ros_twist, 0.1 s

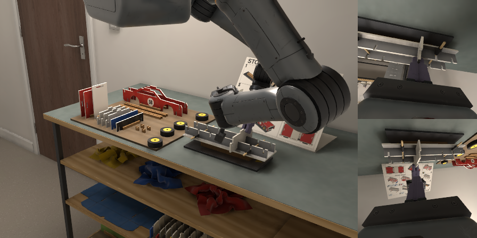R 318 -19 181, 62 55 -56, -67 75 0, 0. L 419 56 99, -48 -22 -85, 40 -92 0, 4. Base. Camera -360 -893 610, 44 82 -37, 88 -47 0

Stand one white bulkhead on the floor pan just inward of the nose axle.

right_twist: {linear: {x: 0.000, y: 0.000, z: 0.000}, angular: {x: 0.00, y: 0.00, z: 0.00}}
right_gripper: {position: 0.000}
left_twist: {linear: {x: -0.001, y: -0.009, z: -0.015}, angular: {x: 0.00, y: 0.00, z: 0.00}}
left_gripper: {position: 0.000}
cmd_vel: {linear: {x: 0.000, y: 0.000}, angular: {z: 0.00}}
